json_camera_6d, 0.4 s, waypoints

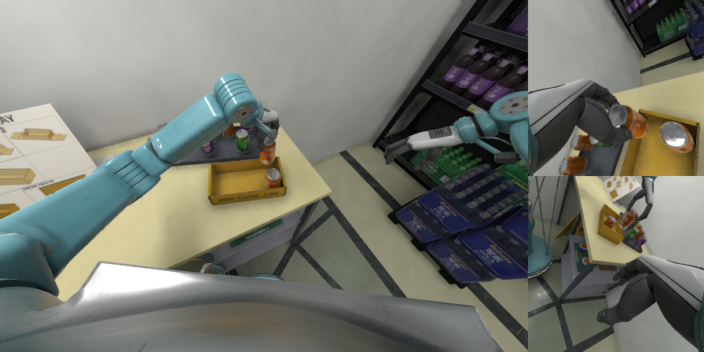R 431 -39 544, 0 57 82, -94 -28 19, 67, tips 15 6 125, 21 88 126, 4 88 125. L 10 -107 548, 0 56 83, -49 72 -49, 45, tips 15 -16 125, 21 -76 125, 4 -75 125. Base. Camera 1420, 0 -56 -83
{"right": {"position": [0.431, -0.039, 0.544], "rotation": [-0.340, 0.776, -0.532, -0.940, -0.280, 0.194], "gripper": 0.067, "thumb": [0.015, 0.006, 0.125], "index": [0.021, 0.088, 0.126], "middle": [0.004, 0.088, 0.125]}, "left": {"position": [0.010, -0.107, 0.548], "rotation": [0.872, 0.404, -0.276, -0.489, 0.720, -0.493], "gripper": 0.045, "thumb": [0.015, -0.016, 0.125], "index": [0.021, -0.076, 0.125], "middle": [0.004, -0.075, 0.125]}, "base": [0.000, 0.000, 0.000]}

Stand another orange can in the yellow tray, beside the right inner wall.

{"right": {"position": [0.431, -0.039, 0.544], "rotation": [-0.340, 0.776, -0.531, -0.940, -0.280, 0.194], "gripper": 0.067, "thumb": [0.015, 0.006, 0.125], "index": [0.021, 0.088, 0.126], "middle": [0.004, 0.088, 0.125]}, "left": {"position": [0.021, -0.100, 0.552], "rotation": [0.869, 0.408, -0.280, -0.495, 0.718, -0.490], "gripper": 0.030, "thumb": [0.017, -0.046, 0.117], "index": [0.020, -0.057, 0.121], "middle": [0.004, -0.065, 0.123]}, "base": [0.000, 0.000, 0.000]}
